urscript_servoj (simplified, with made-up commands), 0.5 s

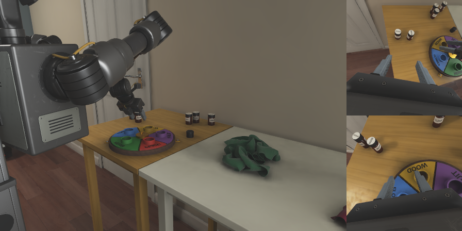R joints 113 -2 -123 117 -62 -31 17, 535 -25 909, 62 11 -78, 18 -98 1, 55. L joints 127 56 -121 129 -45 -8 -54, 530 253 1026, 53 -37 -76, -58 -82 0, 65. Torso joints 674. Camera -319 -765 1237, 81 51 -28, 53 -85 -2
right: servoj([1.9664, -0.0342, -2.1411, 2.0476, -1.0741, -0.5486, 0.2887])
right: rq_move(128)
left: servoj([2.2158, 0.9793, -2.1168, 2.2471, -0.7861, -0.1372, -0.9422])
left: rq_move(105)
set_torso([0.674])

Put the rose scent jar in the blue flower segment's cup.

right: servoj([1.8934, -0.0286, -2.1129, 1.6604, -0.7644, -0.4217, -0.3345])
left: servoj([2.2163, 0.9801, -2.1166, 2.2473, -0.7862, -0.1367, -0.9426])
